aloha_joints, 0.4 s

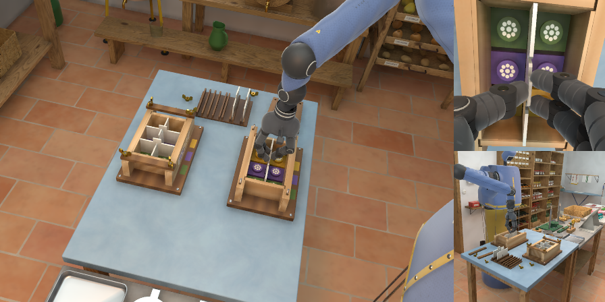R joints 106 52 -120 126 -69 -4 145, 609 -289 101, 5 2 -100, 96 27 5, 0, tips 0 -11 176, 15 10 177, -15 10 178. Torso joints 775. Base. Camera 413 602 1108, 24 -62 -75, -89 -45 9
[1.848, 0.913, -2.087, 2.195, -1.207, -0.074, 2.528, 0.00, 0.000, -0.011, 0.176, 0.015, 0.010, 0.177, -0.015, 0.010, 0.178, 0.775, 0.000, 0.000, 0.000]

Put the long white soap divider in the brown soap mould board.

[1.827, 0.911, -2.090, 2.188, -1.196, -0.093, 2.522, 0.00, 0.000, 0.001, 0.170, 0.015, -0.001, 0.172, -0.015, 0.000, 0.173, 0.775, 0.000, 0.000, 0.000]
